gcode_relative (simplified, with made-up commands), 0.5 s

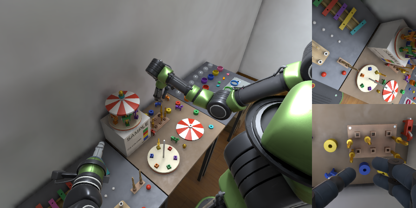R 651 -183 175, -1 7 -100, -7 99 7, 20, tips 0 -19 145, 12 18 146, -12 18 146. L 437 368 397, 52 -27 -81, 44 -73 52, 126, tips 0 75 145, 12 -74 147, -12 -74 147. Base. Camera 123 457 934, 48 -53 -70, -75 -67 0

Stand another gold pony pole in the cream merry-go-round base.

T1 G91 G1 X6.4 Y-9.3 Z-1.7 A0.1 B-0.1 C-1.4 S19.7
T2 G91 G1 X-0.2 Y-0.3 Z-0.2
